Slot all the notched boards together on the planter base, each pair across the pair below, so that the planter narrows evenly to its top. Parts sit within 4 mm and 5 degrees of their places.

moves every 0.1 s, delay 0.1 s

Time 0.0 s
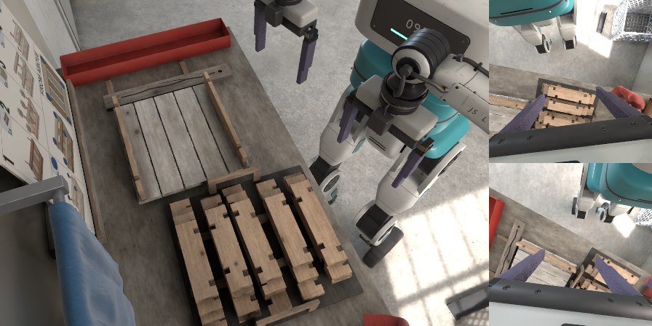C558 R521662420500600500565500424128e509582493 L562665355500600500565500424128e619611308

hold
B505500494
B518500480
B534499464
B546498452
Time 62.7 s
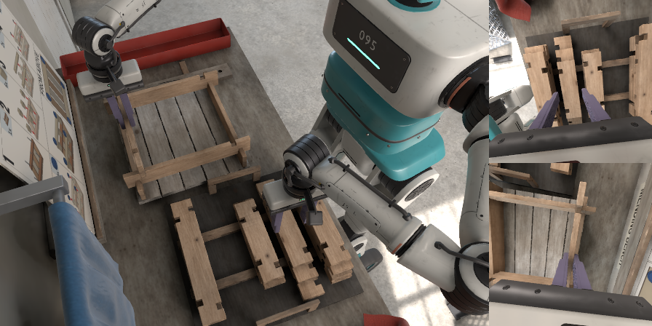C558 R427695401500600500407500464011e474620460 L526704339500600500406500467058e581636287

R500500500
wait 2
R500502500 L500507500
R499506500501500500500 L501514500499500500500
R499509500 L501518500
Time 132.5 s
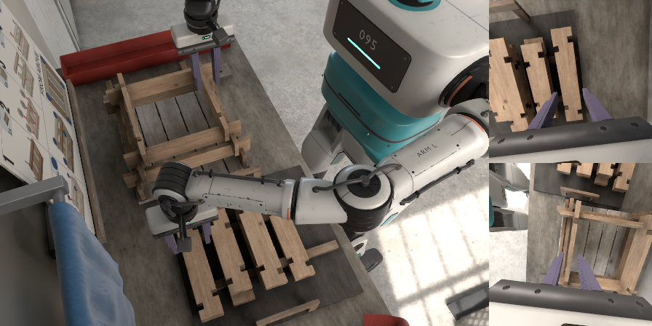C558 R477680421500600500407500463034e483610496 L470714329500600500406500466062e544636319

L500518500500501500460
L500511500500500500460
L500504499500500500460
L500500500
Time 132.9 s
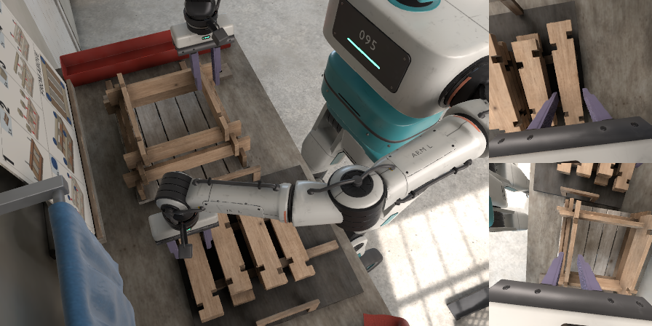C558 R477680421500600500407500463034e483610496 L470719329501600500406500467058e544639320

L500499500500500500460
L500499500500500500490
R501500499501501499500 L500498500500500500490
R502499497501504498500 L500490500500500500490
R503498494501508496500 L500479500500499500500
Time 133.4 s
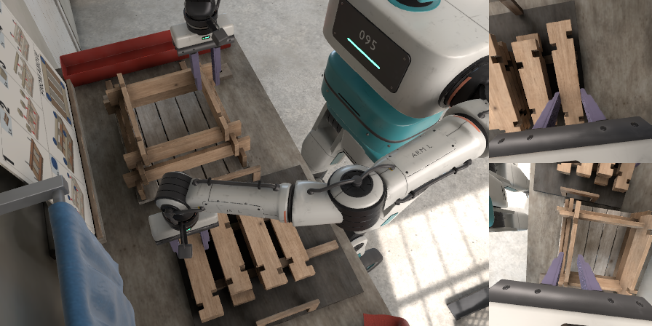C558 R478680421500600501406501465034e483610495 L471719329501600500405501467049e544638320

R506497490502514494500 L501466502501497499500
R507496486502518492500 L503459505501495497500
R508496482501520490500 L507466511503487494500
R509495481500522489500 L511477518505479490500
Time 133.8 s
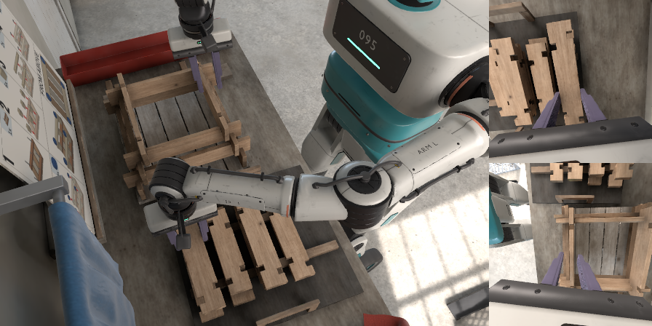C558 R480678417509600502402509483034e481609490 L471706330502600501407502463049e544633319

R510495480500523489500 L512483521506476489500
R510494479499523489500e498501494 L512484522507475489500e495494510
R509494479497523489500e499500496 L512485522509475490500
R509494478497523489500 L511484522510475491500
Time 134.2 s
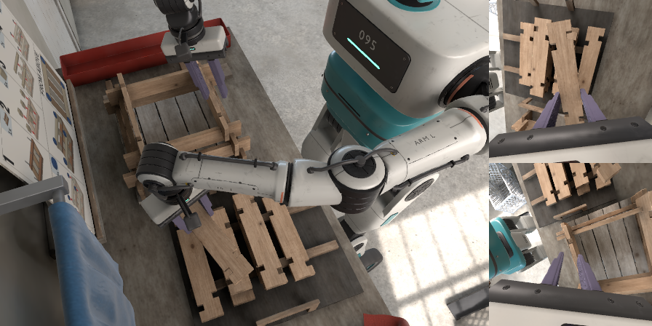C558 R484676407527596495406528520034e479609484 L476696340516598515430522432049e541629324

R508494478496523490500 L510484522510475493500
R508495477495523490500 L510484522510476493500
R508494477494523490500 L510484523512476494500
R507493477493523491500 L509484523513475495500
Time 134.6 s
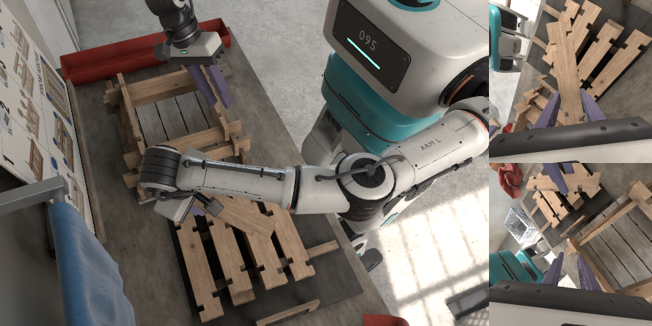C558 R487674398537591480421542545034e479611485 L480690348517593533458537417049e544630319

R506493477492523492500 L507484522513475497500e525505468
R506493477491523492500 L506483522513475498500e526503469
R505494477490523493500 L506483522513475499500
R504494478491522494500e506500515 L506483521513475500500
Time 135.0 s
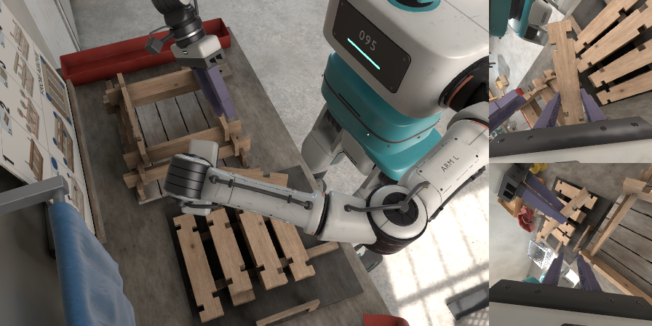C558 R490671388537582457447557563034e480613491 L484683358505584554492554416049e554632306

R503494480492519495500 L505484519512478501500
R502495484493516497500 L503486515510482501500
R500497489494512498500 L502491511508487501500
R500497493496508499500 L501494507505491501500
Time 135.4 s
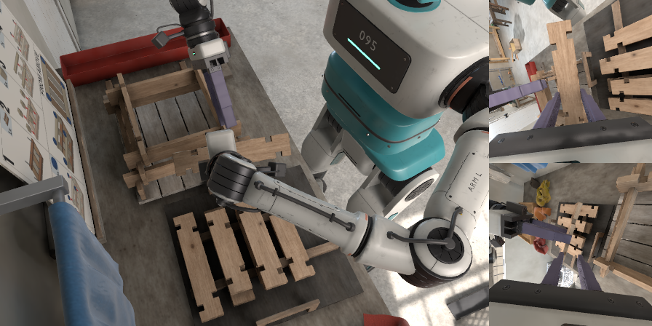C558 R492668379527574438471568568034e482613496 L486676366484574565518567428049e566635295

R501498496 L500497503
R500499499499501500500
hold
hold
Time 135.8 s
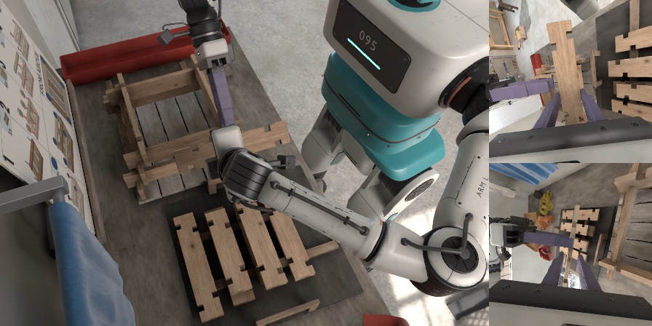C558 R492667377523571433477571567034e483613497 L486675368478571567523570433049e570635293

hold
hold
L501500500
hold
hold
